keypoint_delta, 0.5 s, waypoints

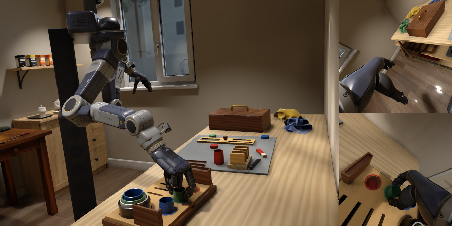R -2 378 775, 0 100 -1, 84 -1 -55, 36, tips 15 20 124, 24 71 126, 6 72 126, -10 43 56, -22 42 51. L -185 167 1762, 0 100 0, -84 0 -54, 96, tips 15 12 123, 21 -106 124, 4 -106 125, -13 -107 122, -28 -104 102. Base. Camera 432, -2 18 98, 100 9 0

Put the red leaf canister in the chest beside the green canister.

R501501500487501507512501491t500494500i500508500m500508500r500498505l501498504 L500500500 B500500500
